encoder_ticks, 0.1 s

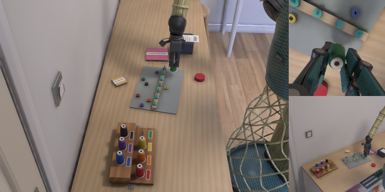R joints 145 36 -7 132 -81 -24 73, 494 -397 98, 0 0 -100, -36 -93 0, 26. Torso joints 693. Base. Camera 1066 863 1080, -23 -71 -67, -95 31 0
3700,2457,1966,3554,1125,1770,2876,26,693,0,0,2048

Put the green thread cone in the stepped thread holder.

3677,2430,2041,3535,1178,1745,2885,22,693,0,0,2048
